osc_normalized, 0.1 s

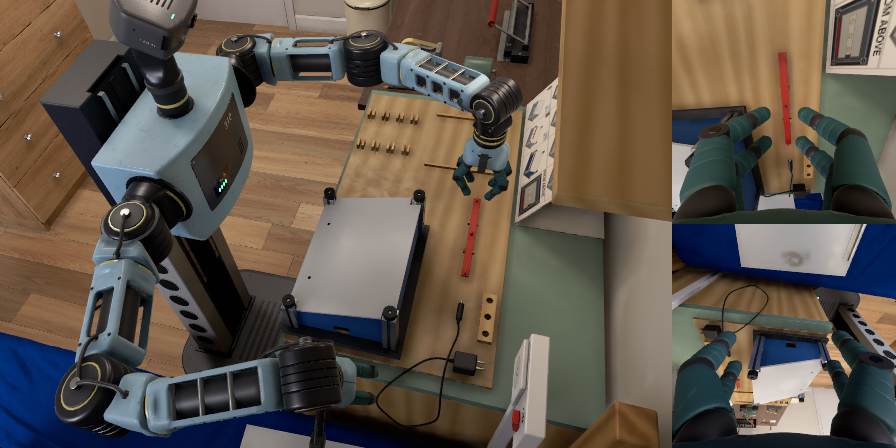R 441 -366 1013, -5 32 -95, -99 -15 0, 100, tips 19 -58 131, 19 58 131, -19 58 131, -19 -58 131. L 613 121 962, 0 1 -100, 100 -9 0, 28, tips 19 22 131, 19 -22 131, -19 -22 131, -19 22 131. Base. Camera 588 -627 1793, -23 56 -79, 96 27 -9

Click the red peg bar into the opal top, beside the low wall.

[0.000, 0.000, 0.000, 0.000, 0.000, 0.000, -0.79, 0.000, 0.000, 0.000, 0.000, 0.000, 0.000, 0.000, 0.000, 0.000, 0.000, 0.000, 0.000, 0.002, 0.005, -0.105, 0.000, 0.000, 0.000, 0.50, 0.000, 0.000, 0.000, 0.000, 0.000, 0.000, 0.000, 0.000, 0.000, 0.000, 0.000, 0.000, 0.000, 0.000, 0.000]
